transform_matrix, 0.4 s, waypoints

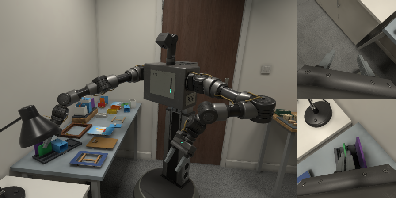R 809 -286 827, 56 13 -82, 23 -97 0, 3. L 489 377 885, 55 -15 -82, -26 -96 0, 67. Base. Camera 1102 795 1397, -70 -66 -28, -69 72 3
right matrix: 0.794 0.234 0.562 0.809 0.194 -0.972 0.131 -0.286 0.577 0.005 -0.817 0.827; gripper: 0.003
left matrix: 0.790 -0.265 0.553 0.489 -0.216 -0.964 -0.153 0.377 0.574 0.002 -0.819 0.885; gripper: 0.067
base: 0.000 0.000 0.000

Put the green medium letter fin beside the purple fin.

right matrix: 0.795 0.230 0.561 0.808 0.190 -0.973 0.129 -0.285 0.576 0.004 -0.818 0.825; gripper: 0.018
left matrix: 0.790 -0.265 0.553 0.490 -0.216 -0.964 -0.153 0.376 0.574 0.001 -0.819 0.885
